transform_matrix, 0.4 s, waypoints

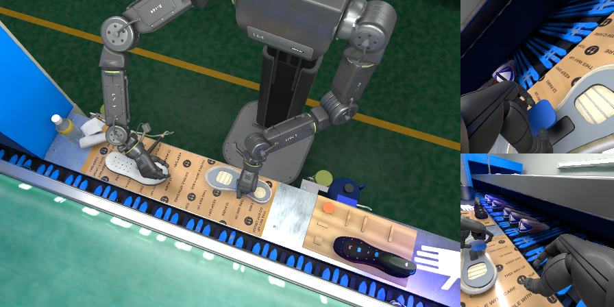R 521 -209 151, -29 50 -82, 78 62 10, 12, tips 13 22 105, 13 57 105, 6 36 62, -8 33 55, -18 32 50. L 443 37 51, 0 0 -100, -100 -10 0, 26, tips 13 -13 91, 13 -66 92, 5 -38 53, -8 -35 48, -18 -35 44. Base. Camera 753 157 1252, -32 -17 -93, -42 91 -2
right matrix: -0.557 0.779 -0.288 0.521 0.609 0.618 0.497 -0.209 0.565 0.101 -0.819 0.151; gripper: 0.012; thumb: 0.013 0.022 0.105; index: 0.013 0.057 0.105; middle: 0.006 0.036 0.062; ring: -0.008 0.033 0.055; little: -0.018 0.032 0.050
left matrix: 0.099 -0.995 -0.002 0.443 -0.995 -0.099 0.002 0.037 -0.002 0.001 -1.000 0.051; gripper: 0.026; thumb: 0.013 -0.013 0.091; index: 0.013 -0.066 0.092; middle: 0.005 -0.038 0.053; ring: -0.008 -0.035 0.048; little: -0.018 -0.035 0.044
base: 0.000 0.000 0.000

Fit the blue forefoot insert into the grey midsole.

right matrix: -0.557 0.779 -0.288 0.521 0.608 0.618 0.497 -0.209 0.566 0.102 -0.818 0.151; thumb: 0.013 0.022 0.104; index: 0.012 0.057 0.105
left matrix: 0.069 -0.998 -0.003 0.430 -0.998 -0.069 0.003 -0.044 -0.003 0.003 -1.000 0.039; gripper: 0.011; thumb: 0.013 -0.018 0.090; index: 0.014 -0.060 0.090; middle: 0.005 -0.037 0.054; little: -0.018 -0.034 0.044
